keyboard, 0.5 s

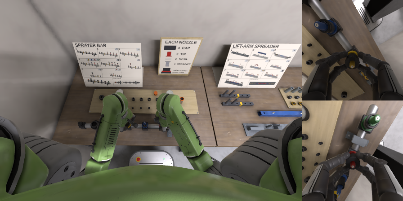R 64 685 205, 0 100 0, 40 0 -91, 12, tips 19 -14 146, 18 14 146, -18 15 146, -18 -14 146. L -136 687 207, 0 100 0, -61 0 -80, 24, tips 18 20 147, 18 -20 147, -18 -21 146, -18 19 147. Base. Head 0 63. Camera 798, 0 89 45, 100 0 0

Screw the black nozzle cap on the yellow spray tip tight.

R> f1 e61 thumb 0 -1 0 index 0 1 0 middle 0 2 0 ring 0 -1 0 L> f1 q1 x22 thumb 0 -6 -3 index 0 8 -3 middle 0 7 -2 ring 0 -8 -3
